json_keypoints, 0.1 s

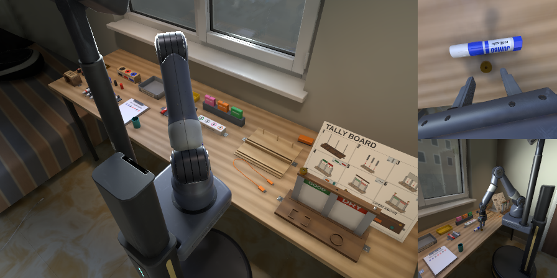R 314 295 841, 0 0 -100, 14 -99 0, 51. Base. Camera -342 -416 1792, 54 45 -71, 61 -79 -4
{"arm": {"points": [314.5, 294.6, 960.6, 309.2, 330.1, 840.7, 319.3, 259.9, 840.4]}, "base": [0.0, 0.0, 0.000]}

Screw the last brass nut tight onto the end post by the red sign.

{"arm": {"points": [318.8, 295.6, 951.9, 313.7, 331.0, 832.0, 323.7, 260.8, 831.8]}}
